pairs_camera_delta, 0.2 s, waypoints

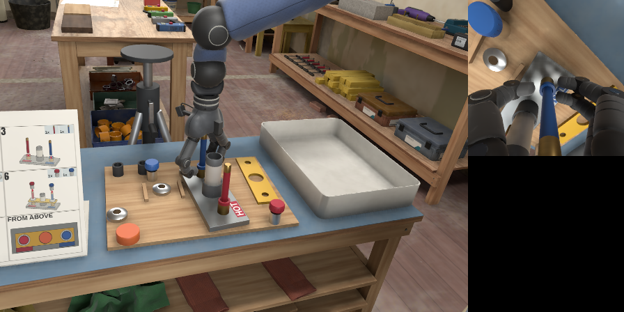R -85 35 1004, -10 86 50, 59 -35 72, 36, tips 0 -30 159, 15 29 160, -15 28 160. Camera 582, 9 -86 -50

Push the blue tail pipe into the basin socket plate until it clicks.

position x=+6 y=-52 z=-30 rotation rx=-0.1 ry=+0.3 rz=-0.5 grip=+1 thumb thumb_x=+0 thumb_y=+0 thumb_z=+1 index index_x=+0 index_y=+1 index_z=+0 middle middle_x=+0 middle_y=+0 middle_z=+0
